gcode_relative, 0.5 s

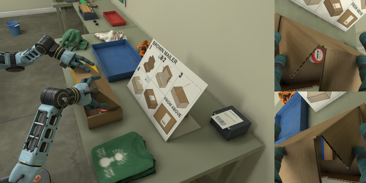R 577 -83 1022, 71 50 -50, -1 -70 -71, 104, tips 19 -60 131, 19 60 131, -19 59 131, -19 -63 130. L 576 94 1023, 72 -48 -50, 3 -70 71, 104, tips 18 60 131, 19 -60 131, -19 -60 131, -19 63 130. Base. Camera 463 -745 1579, 31 70 -64, 92 -39 2

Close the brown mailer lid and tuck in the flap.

T1 G91 G1 X-14.7 Y-5.3 Z-28.3 A0.4 B-4.7 C0.1 S104.1
T1 M100 (ring) 0.0 4.3 1.0
T2 G91 G1 X-14.3 Y5.2 Z-28.0 A-0.1 B-5.2 C0.0 S104.1
T2 M100 (middle) 0.0 1.2 0.3
T2 M100 (ring) 0.0 -2.8 0.2
